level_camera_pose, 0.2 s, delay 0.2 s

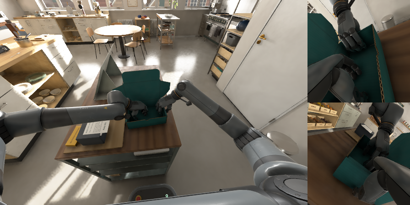R 60 530 414, -9 100 -2, -98 -9 -16, 6, tips 16 34 123, 24 56 125, 6 57 124, -14 61 121. L -85 533 391, 0 100 0, -79 0 -61, 43, tips 16 -17 123, 26 -78 124, 6 -75 124, -15 -77 121. Base. Camera 1411, 0 72 69, 100 0 0
R515632354491600498402491484006t500500500i500500500m500500500r500500500 L479633348500600500421500439043t500500500i500500500m500500500r500500500 B500500500

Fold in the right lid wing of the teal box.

R515633354492600498402491484012t500496501i500504500m500504500r500504500 L478637347500600499421499439028t501497500i500502500m500499500
